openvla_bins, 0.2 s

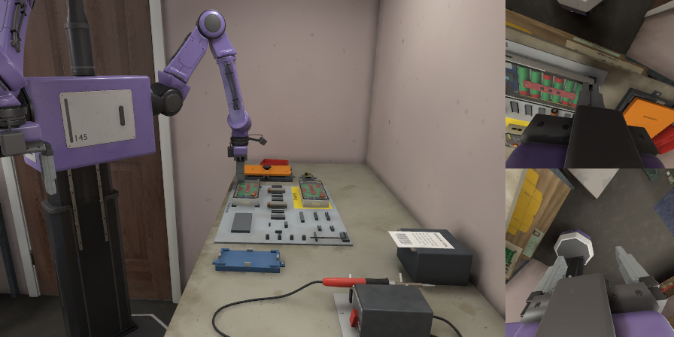R -417 45 624, 1 96 27, -70 20 -69, 94. L -47 30 1329, 0 96 27, -8 -27 96, 5. Base. Camera 439, -1 -96 -27

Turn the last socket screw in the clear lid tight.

128 128 128 128 128 128 255 128 129 128 129 152 135 1 128 128 128
